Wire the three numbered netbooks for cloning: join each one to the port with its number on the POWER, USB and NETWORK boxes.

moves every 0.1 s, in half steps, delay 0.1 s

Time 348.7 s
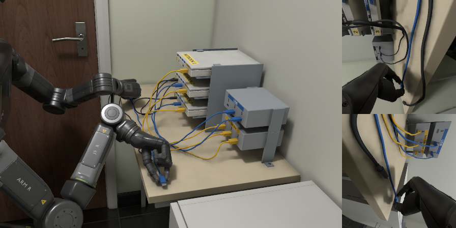C527 R499638423527561426596492528003t513533625i516559627m506544567r490540559l479540554e436648390 L462638554488561578403508479004t513468625i516442627m506456567r490460559l479460554e384642546

Lr499499501
Rm500500501l500500501 Lt501491498i501509498m500500501l500500501
hold
hold
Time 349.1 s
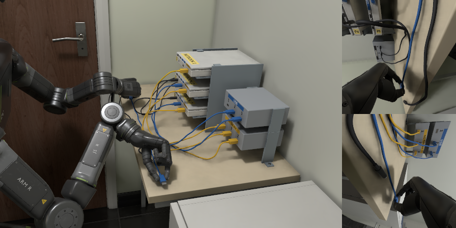C527 R499637422527561426596492528004t513533625i516559626m506544567r490541560l478540554e436648391 L462637554487561578403508478004t513468625i516441627m506456567r490459560l478460554e384642546

hold
R496490498t501510498i501491498 L497490497t501490497i502510497m500500501
R492478499t501512497i501490497 L493478495t501488497i502511497m501500500
R482452501m500500499r500500499l500500499 L487452488m500500499r500499499l501500499
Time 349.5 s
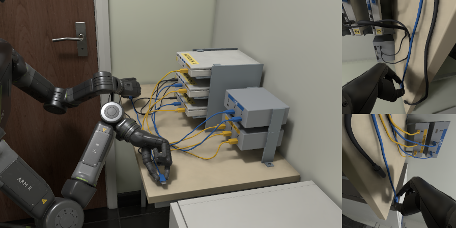C527 R498636422527561426596492528003t513533625i516559627m506544568r490541560l478540555e437648391 L461636554487561578403508478004t513467625i516442627m506456568r490459560l478460555e385642546

R474428505500498500500i502489497e507494542 L481428484500502500500
R469408507500488500500m500501498e497498559 L479406476500514500500i501512496m500500498
R468402511500474500500r500501499l501501499e494498567 L479398472500526500500r500500499
R473402517500464500500e505488561 L481400466500536500500
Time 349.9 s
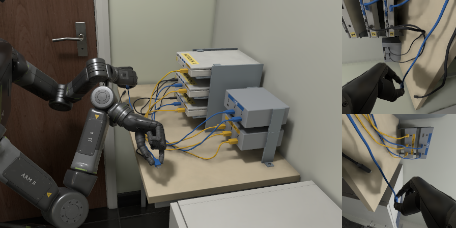C527 R493619424533562429593492536003t512533625i516559627m506545566r490541559l478540554e437647401 L458619550495561579401508487004t512467625i516442627m507456566r490458559l479460554e391637548

R482412527500458500500e514480555 L489408459500542500500
R498426542500454500500e518474546 L496418451500546500500
R510442554500452500500 L504430443500548500500l500499499
R523458559500450500500t503512497i501488497r500500499e523476518 L510440439500550500500
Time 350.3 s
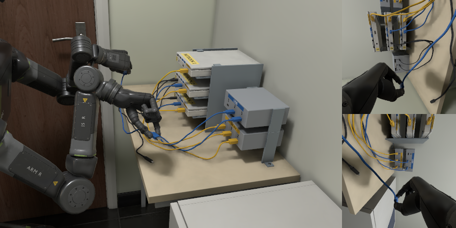C527 R493604433553562442577492563003t512534625i516559627m506545566r490542558l479541553e441642411 L458603540519561577402508518004t512467625i516442627m507456565r490458559l479459553e398631549

R528472559500450500500t503513496i501487496m500500499l500500499e528476494 L514446439500550500500t502487496i502513496m500500499r500499499
R532480559500450500500t503515496i502485495m500500498r500501498e531478478 L515452437500550500500t502486496i502514496r500499498l500500499
R535484557500450500500t503516495i503483494l500500499e534476464 L517454438500550500500t502484495i502516495m500499498e527470502
R540490555502448501500t503517495i503482494m500500498e537474452 L521458439500550500500t503483495i503518494l500500499e515460521
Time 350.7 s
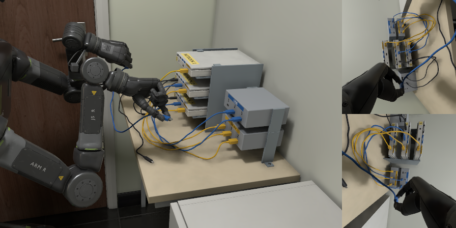C527 R500600446570561463551493586003t512534625i516558627m506545564r490543557l478541552e447637408 L462593528544561566414508550003t512467625i515442627m507456564r490457557l478459552e405627548

R543494552502448501500t503518494i503482493l500501499e539472442 L526460442500550500500t503482494i503519493e507450535
R548496552502450501500r500500499e539468436 L534462443499552502500i503520493m500500499r500499499l500499499e503450536
R555500551502450501500e537464437 L544466446497552501500e506460522
R563506547501450503500t504518494e528468453 L557472456497550501500i503519493
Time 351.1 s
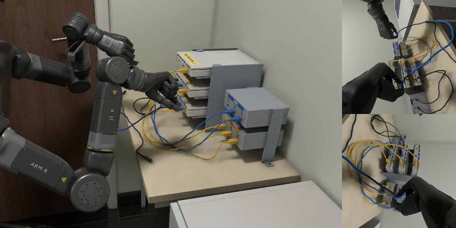C527 R510599458578562489519493598002t511534625i517558627m506545563r490543556l478542551e455630397 L470585516564562547437507577003t512467625i515442627m507455563r490457556l478458551e407617554

R569514543501450503500 L570482466498548499500
R576516542502452501500 L586490481498546499500
R581518540502456501500 L593498495498542499500
R581518535502466501500 L591504505500534500500
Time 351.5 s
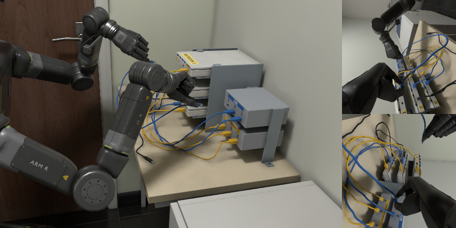C527 R525602468577563515487493599002t511534625i517558627m506545563r490543556l478542551e459624395 L486583510574562524464508593003t511467625i516443627m507455563r490457556l478458551e411615551

R577516534502476501500t506518495i501482494 L586506507501524498500
R563512526e522458509 L570504509501514498500
R551508519 L553502507
R534504507501500498500 L532500507t504483495i503516495
